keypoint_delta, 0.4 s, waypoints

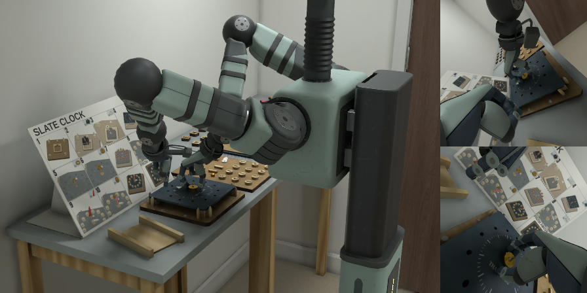R -74 690 1592, 1 100 1, -86 1 50, 30, tips 13 18 105, 20 61 106, 5 60 105, -9 34 51. L -140 631 1473, -1 100 1, -6 1 -100, 0, tips 18 -37 67, 14 -41 105, 5 -36 62, -8 -34 55. Base. Camera 741, 0 34 94, 100 0 0

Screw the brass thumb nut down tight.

R501502502503499531499500466t500500500i500499500m500500500r500500503 L501500502499500499499500499t500500500i500500501m500500500r500500500 B500500500
